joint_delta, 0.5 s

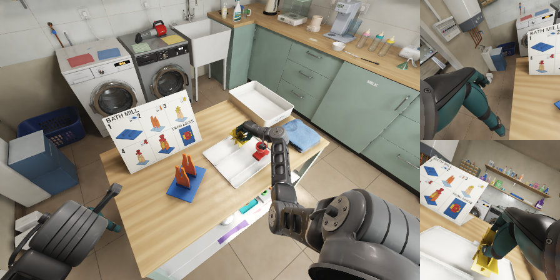R joints 8 14 68 78 57 -62 -61, 415 -699 108, 50 0 -86, 82 -32 48, 13, tips 16 24 124, 16 60 124, 6 45 63, -10 43 56. L joints 80 19 -82 104 45 -92 96, 527 -45 327, 1 -15 -99, -98 -20 2, 96, tips 15 12 123, 21 -106 124, 4 -106 125, -13 -107 122. Torso joints 580. Base. Camera 201 -66 822, 34 -56 -76, -85 -53 0

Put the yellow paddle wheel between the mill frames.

R483429463693496423592487t500509498i501491498m500500500r500499501
